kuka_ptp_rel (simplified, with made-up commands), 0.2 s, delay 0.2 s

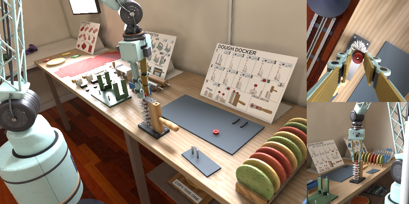R joints 27 12 128 0 41 42, 489 -233 196, 0 0 -100, 93 37 0, 31. Torso joints 88. Camera -23 -1017 672, 50 71 -50, 76 -63 -13

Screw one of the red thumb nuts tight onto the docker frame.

PTP_REL {A1 -0.04, A2 -0.01, A3 0.02, A4 -0.03, A5 -0.05, A6 -17.77}
GRIP(30.8)
